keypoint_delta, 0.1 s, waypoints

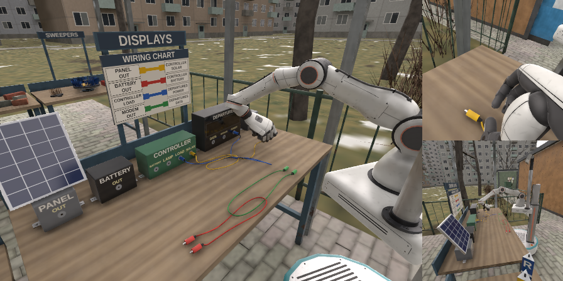R 292 556 1146, 19 91 37, 89 1 -46, 9, tips 24 45 155, 25 89 156, 9 62 105, -14 57 94, -31 56 84. Base. Camera 594, 0 44 90, 100 1 0

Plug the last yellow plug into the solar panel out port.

R506506513496500502504499499i500500501m500500500r500500499l501500500 B500500500
